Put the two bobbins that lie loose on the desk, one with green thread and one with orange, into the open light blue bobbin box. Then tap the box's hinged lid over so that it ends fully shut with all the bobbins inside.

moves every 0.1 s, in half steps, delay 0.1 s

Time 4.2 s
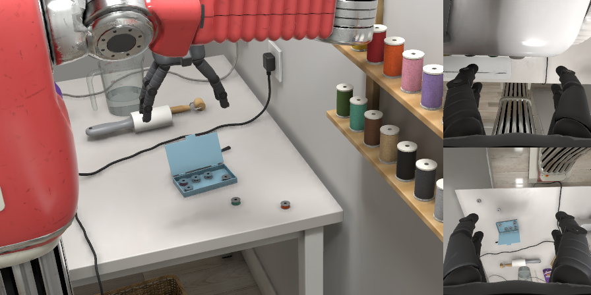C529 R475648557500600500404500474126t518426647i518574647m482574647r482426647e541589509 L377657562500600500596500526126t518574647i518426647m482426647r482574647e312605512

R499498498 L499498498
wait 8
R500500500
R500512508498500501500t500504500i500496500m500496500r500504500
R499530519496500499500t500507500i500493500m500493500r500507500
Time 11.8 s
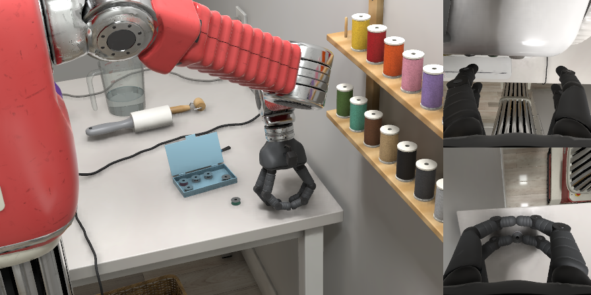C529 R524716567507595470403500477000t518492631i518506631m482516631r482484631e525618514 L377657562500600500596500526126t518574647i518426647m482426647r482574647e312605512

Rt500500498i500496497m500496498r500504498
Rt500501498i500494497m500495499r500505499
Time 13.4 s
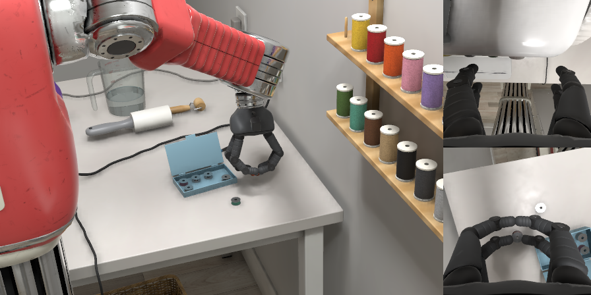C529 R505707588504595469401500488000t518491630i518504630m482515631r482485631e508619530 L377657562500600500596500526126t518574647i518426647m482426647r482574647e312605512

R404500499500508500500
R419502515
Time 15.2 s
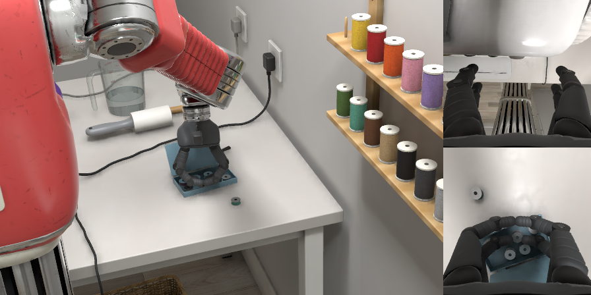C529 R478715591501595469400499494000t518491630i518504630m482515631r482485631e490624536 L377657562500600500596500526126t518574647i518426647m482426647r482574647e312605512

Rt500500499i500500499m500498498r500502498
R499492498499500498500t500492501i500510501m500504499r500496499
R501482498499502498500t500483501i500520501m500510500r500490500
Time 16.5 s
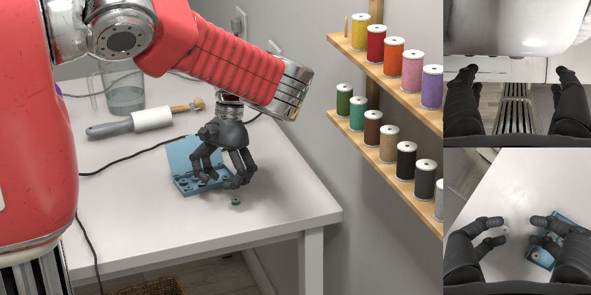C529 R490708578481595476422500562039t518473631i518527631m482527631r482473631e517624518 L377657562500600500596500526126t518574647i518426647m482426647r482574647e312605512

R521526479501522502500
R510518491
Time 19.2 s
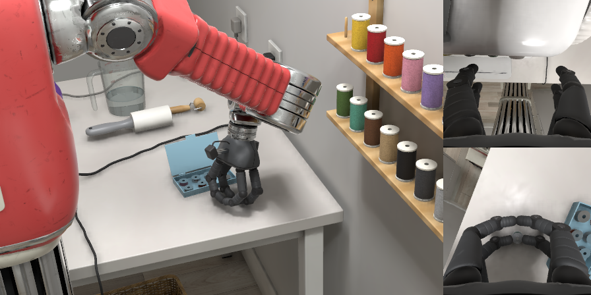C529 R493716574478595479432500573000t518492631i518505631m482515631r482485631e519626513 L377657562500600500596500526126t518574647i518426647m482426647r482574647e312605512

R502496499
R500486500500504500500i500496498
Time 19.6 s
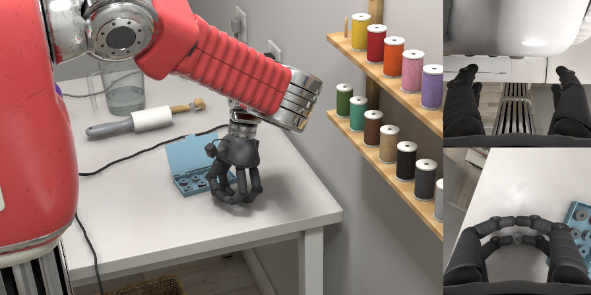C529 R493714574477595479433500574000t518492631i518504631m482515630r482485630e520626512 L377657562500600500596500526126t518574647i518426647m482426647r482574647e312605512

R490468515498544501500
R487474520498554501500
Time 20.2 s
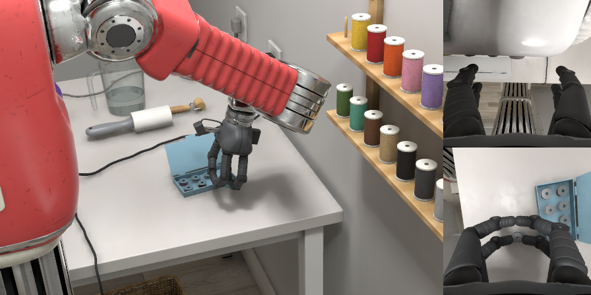C529 R489708581470595491475501597000t518492631i518504631m482515630r482485631e522625510 L377657562500600500596500526126t518574647i518426647m482426647r482574647e312605512

R489494526502556499500
R489496526502554499500
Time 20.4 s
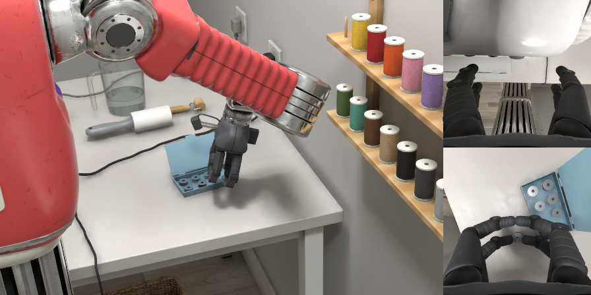C529 R488707585469595499500501600000t518491631i518504631m482515630r482485631e522626509 L377657562500600500596500526126t518574647i518426647m482426647r482574647e312605512

R489496526500554500500
R489496526500556500500i500498498
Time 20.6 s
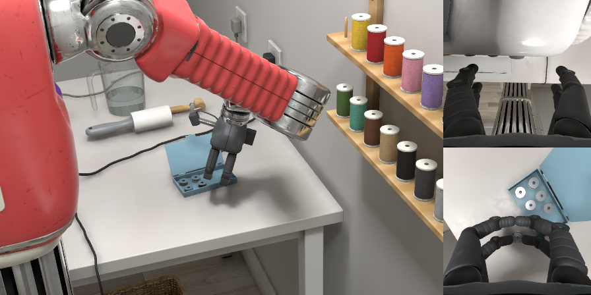C529 R487707588470595506520501598000t518491631i518504631m482515630r482485631e522627508 L377657562500600500596500526126t518574647i518426647m482426647r482574647e312605512

R489498526500556500500e493508498
R491498528502556499500e492508500
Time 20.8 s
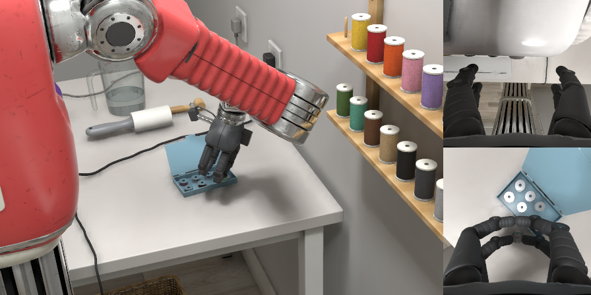C529 R485707591472595511540501592000t518491631i518504630m482515630r482485631e521628508 L377657562500600500596500526126t518574647i518426647m482426647r482574647e312605512

R492500529502554499500
R490502530500556500500
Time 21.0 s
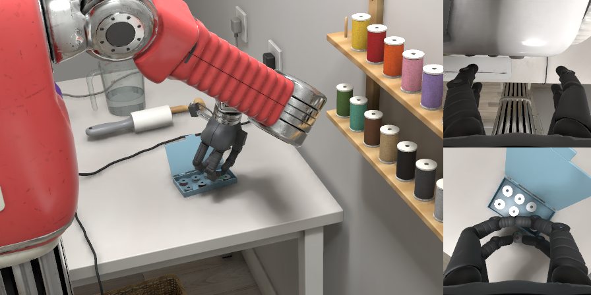C529 R485707594474595516554501584000t518491630i518504630m482515630r482485631e520628508 L377657562500600500596500526126t518574647i518426647m482426647r482574647e312605512

R490504530500554500500
R491512526502540499500
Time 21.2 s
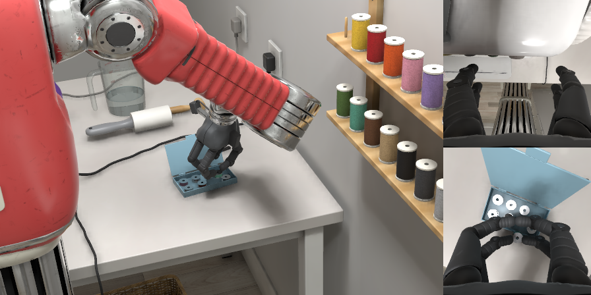C529 R484708597478595521570501572000t518491630i518504630m482515630r482485631e518630508 L377657562500600500596500526126t518574647i518426647m482426647r482574647e312605512

R491518519502528499500
R495512510500514500500
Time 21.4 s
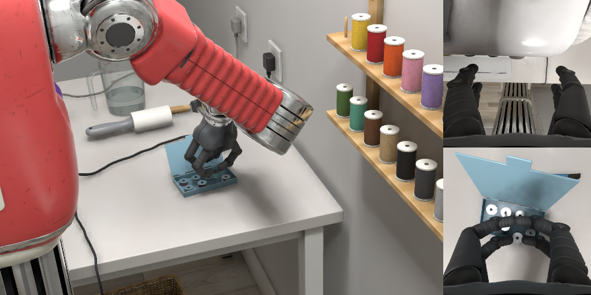C529 R483710601482595525582500558000t518491630i518504630m482515630r482485631e515632509 L377657562500600500596500526126t518574647i518426647m482426647r482574647e312605512

hold
hold
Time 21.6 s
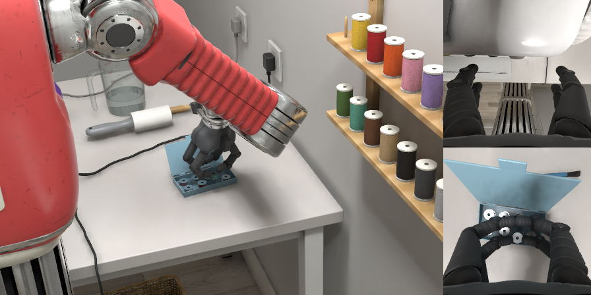C529 R482711602483595525584501554000t518491630i518504630m482515630r482485631e513634510 L377657562500600500596500526126t518574647i518426647m482426647r482574647e312605512

R499498498t500501499
R499500498
R500508500
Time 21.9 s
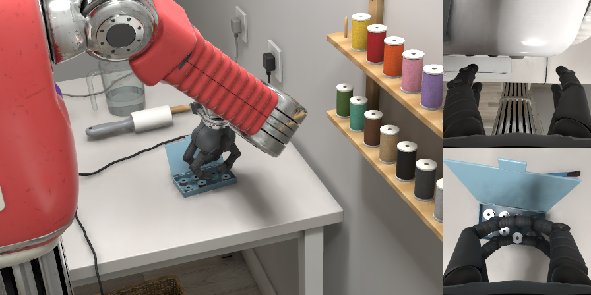C529 R482711602483595525584501554000t518491630i518504630m482515630r482485631e512634510 L377657562500600500596500526126t518574647i518426647m482426647r482574647e312605512

R501514502502500499500
R498514501
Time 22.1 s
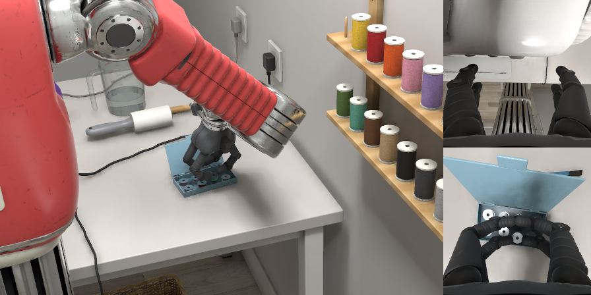C529 R482712602483595525584500555000t518491630i518504630m482515630r482485631e512634510 L377657562500600500596500526126t518574647i518426647m482426647r482574647e312605512

R499508498
R499502498
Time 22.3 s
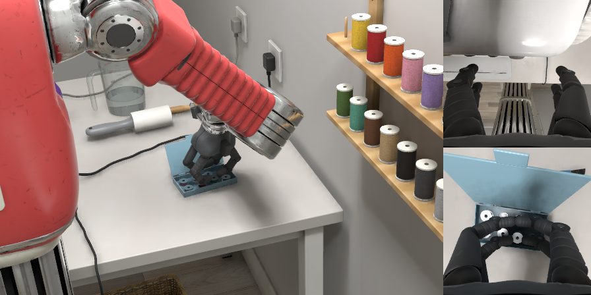C529 R482714602483595526584500555000t518491630i518504630m482515630r482485631e511635510 L377657562500600500596500526126t518574647i518426647m482426647r482574647e312605512

hold
hold
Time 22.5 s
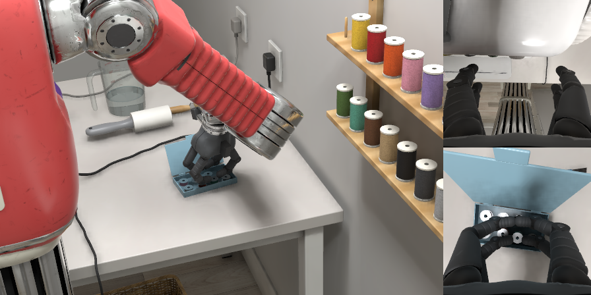C529 R482714602483595526584500555000t518491630i518504630m482515630r482485631e511635510 L377657562500600500596500526126t518574647i518426647m482426647r482574647e312605512

hold
R500496500t500500499i500500499m500497499r500503498
R500492500t500494500i500508500m500502499r500498499
R500484500t500487501i500517501m500506500r500493500
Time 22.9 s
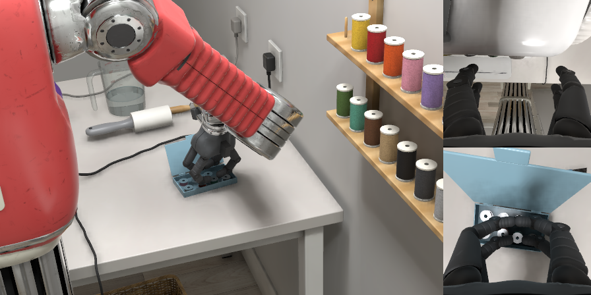C529 R482714602483595526584500555000t518491630i518504630m482515630r482485631e511635510 L377657562500600500596500526126t518574647i518426647m482426647r482574647e312605512

R501474498500502500500t500486502i500518501m500508500r500492500
R501458498500504500500
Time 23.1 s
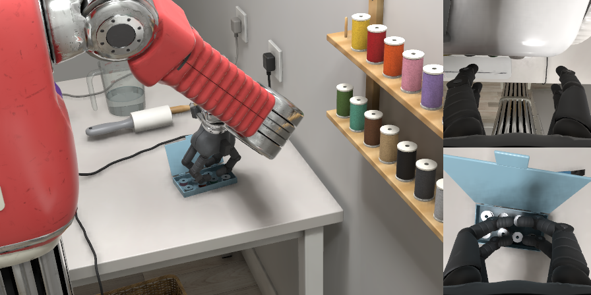C529 R482713602483595526584500555010t518485630i518511630m482517630r482484630e511634510 L377657562500600500596500526126t518574647i518426647m482426647r482574647e312605512

R502440499500506500500t500496500
R499422504500508500500t500500499
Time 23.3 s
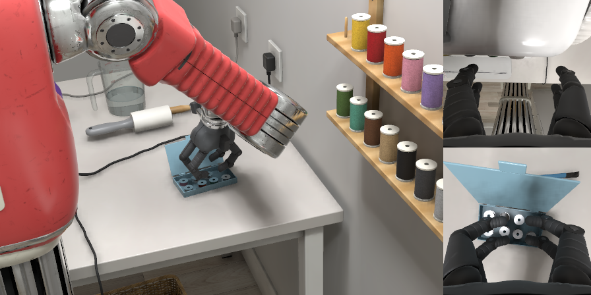C529 R482709602484595526585500553029t518477632i518521631m482522630r482478631e513634510 L377657562500600500596500526126t518574647i518426647m482426647r482574647e312605512

R492412515500510500500i500500499
R473436543500510500500i500499500
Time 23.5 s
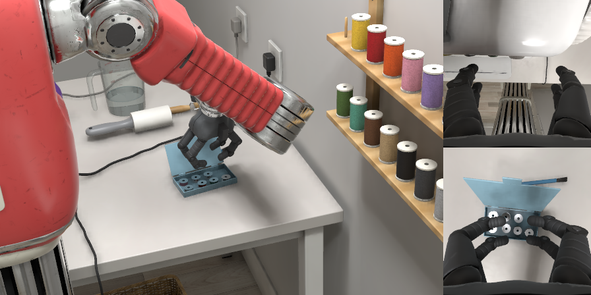C529 R482701603484595527586500551032t518476631i518523631m482523630r482477631e516632509 L377657562500600500596500526126t518574647i518426647m482426647r482574647e312605512

R455462576500512500500
R444488592498512501500
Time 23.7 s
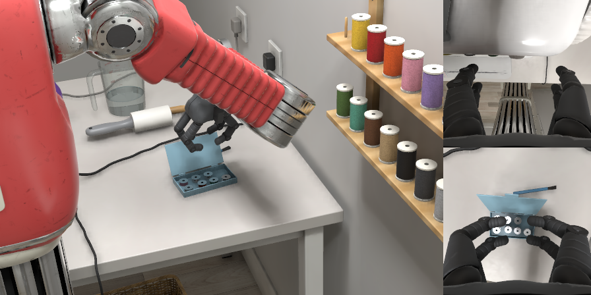C529 R480694607486595528588499547030t518477631i518523630m482523630r482477631e514630513 L377657561500600500596500526126t518574647i518426647m482426647r482574647e312605512

R445500591500512500500
R461526566
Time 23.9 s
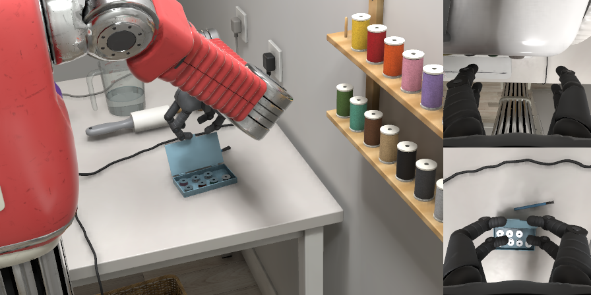C529 R474693617486595528590500543030t518477631i518523631m482523630r482477631e505630522 L377657562500600500596500526126t518574647i518426647m482426647r482574647e312605512

R476550538502504499500
R490558515
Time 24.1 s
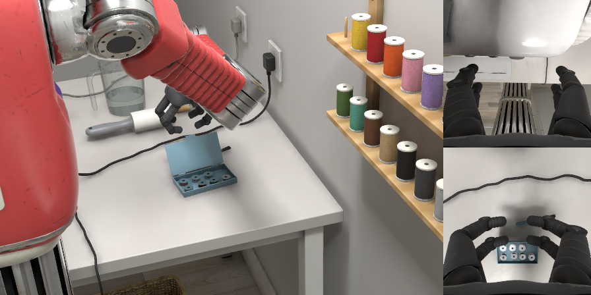C529 R469695625487595528591500540030t518477631i518523631m482523630r482477631e496629529 L377657562500600500596500526126t518574647i518426647m482426647r482574647e312605512

R499548504
R503528497
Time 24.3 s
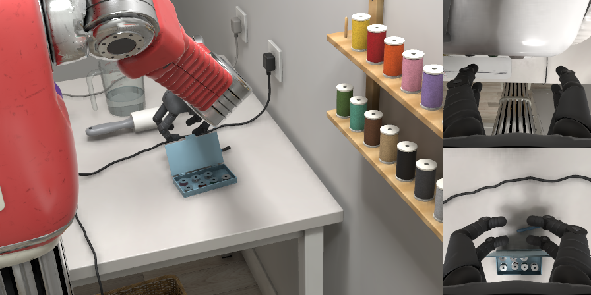C529 R468701627487595528592500540030t518477631i518523631m482523630r482477631e490629531 L377657562500600500596500526126t518574647i518426647m482426647r482574647e312605512

R501508498
hold
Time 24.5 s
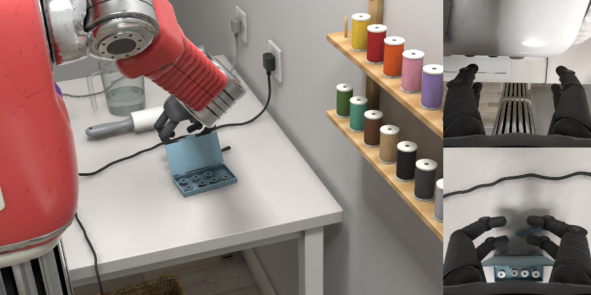C529 R468705627487595528592500540030t518477631i518523631m482523630r482477631e489630532 L377657562500600500596500526126t518574647i518426647m482426647r482574647e312605512

hold
R504494486
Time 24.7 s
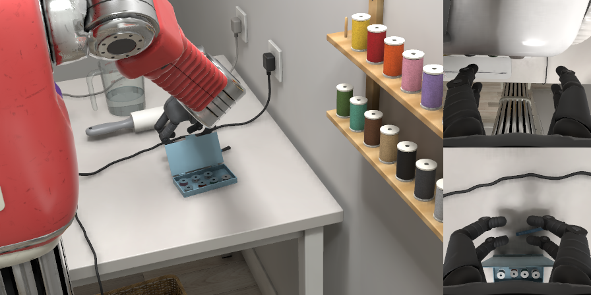C529 R468705627488595529592500540030t518477631i518523631m482523630r482477631e489630532 L377657562500600500596500526126t518574647i518426647m482426647r482574647e312605512

R509488474e534506480
R514486469e539508476
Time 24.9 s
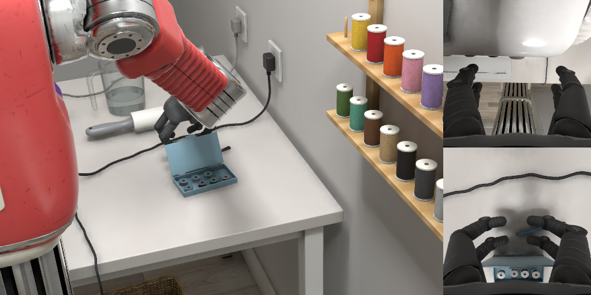C529 R468705626488595529592500540030t518477631i518523631m482523630r482477631e490630531 L377657562500600500596500526126t518574647i518426647m482426647r482574647e312605512

R514486469498500499500e534506475
R515484464
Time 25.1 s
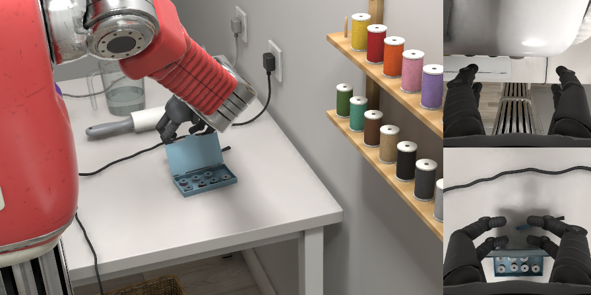C529 R469704623488595529592500540030t518477631i518523631m482523630r482477631e494631528 L377657562500600500596500526126t518574647i518426647m482426647r482574647e312604512

R519480457500500500500
R522484448
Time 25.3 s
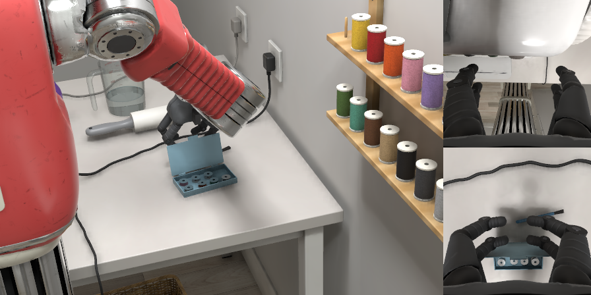C529 R471702620489595528592499540030t518477631i518523631m482523630r482477631e498632525 L377657562500600500596500526126t518574647i518426647m482426647r482574647e312605512

R523492443
R520506448
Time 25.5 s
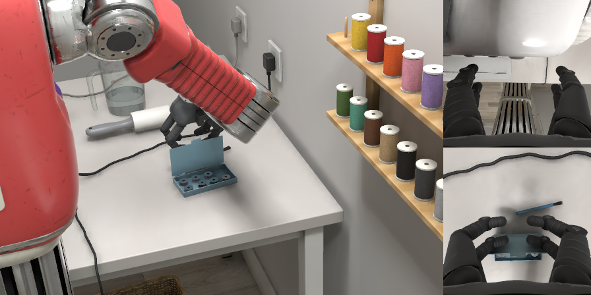C529 R473701614489595528592499539030t518477631i518523631m482523630r482477631e504633520 L377657562500600500596500526126t518574647i518426647m482426647r482574647e312605512

R519520457
R516526464
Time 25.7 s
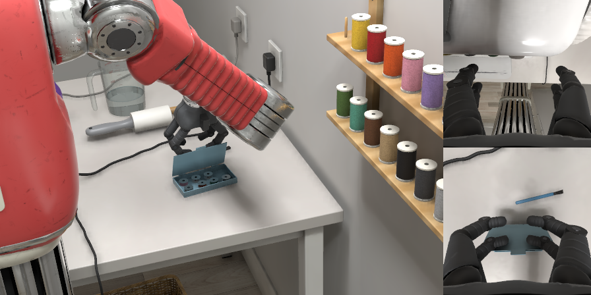C529 R475701608489595528592499540030t518477631i518523631m482523630r482477631e508634515 L377657562500600500596500526126t518574647i518426647m482426647r482574647e312605512

R516528468
R511528472
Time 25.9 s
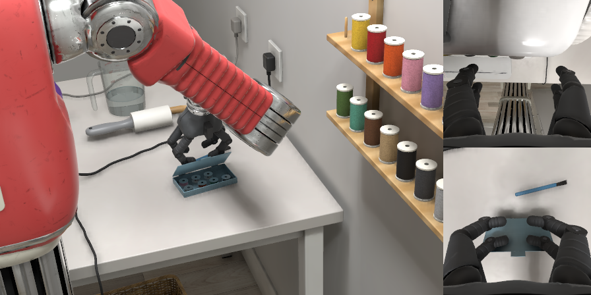C529 R477704606488595528592499540030t518477631i518523631m482523630r482477631e510634511 L377657562500600500596500526126t518574647i518426647m482426647r482574647e312605512

R508526477
R508522483
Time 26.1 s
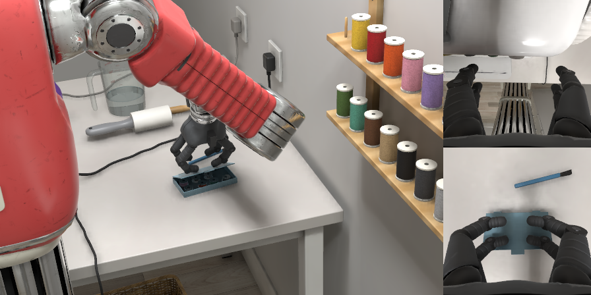C529 R479708602488595528592500540030t518477631i518523631m482523630r482477631e512635509 L377657562500600500596500526126t518574647i518426647m482426647r482574647e312605512

R506520486
R502514493
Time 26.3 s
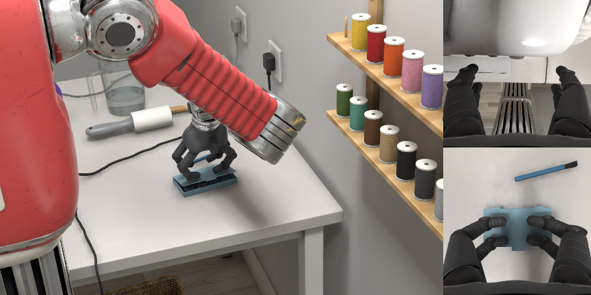C529 R479711600488595528592500540030t518477631i518523631m482523630r482477631e512636507 L377657562500600500596500526126t518574647i518426647m482426647r482574647e312605512

R501510496
R499504498
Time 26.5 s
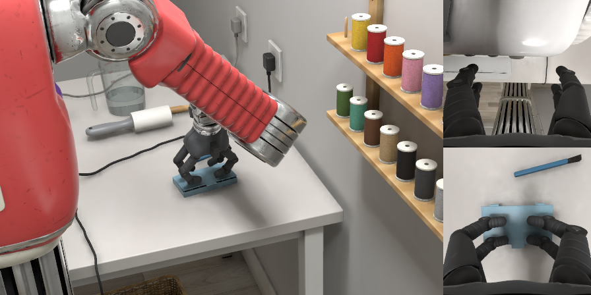C529 R480712599488595528592500540030t518477631i518523631m482523630r482477631e512636507 L377657562500600500596500526126t518574647i518426647m482426647r482574647e312605512

hold
hold
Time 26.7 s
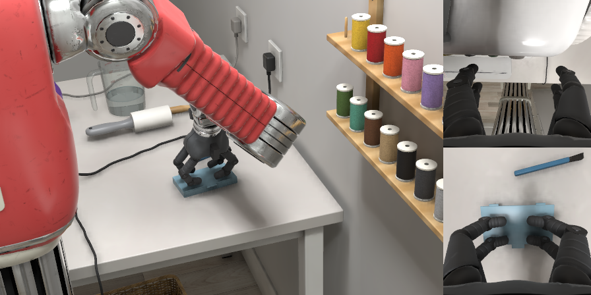C529 R480713599488595528592500540030t518477631i518523631m482523630r482478630e511637507 L377657562500600500596500526126t518574647i518426647m482426647r482574647e312605512

R502480499t500497500i500504500m500504501r500495501
R501456498t500493500i500508500m500509501r500490501
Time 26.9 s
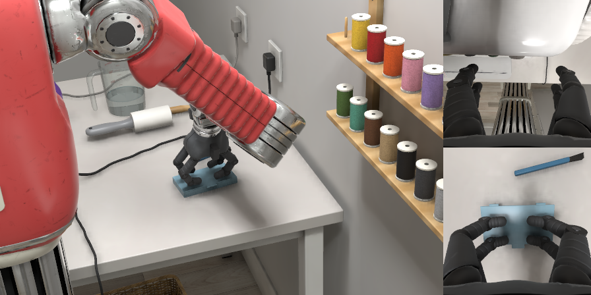C529 R480713599488595528592500540030t518477631i518523631m482523630r482477630e511637507 L377657562500600500596500526126t518574647i518426647m482426647r482574647e312605512

R503430495501500502500t500490502i500510502m500511502r500489502
R503414489t500489507i500511507m500511507r500489507e540468494
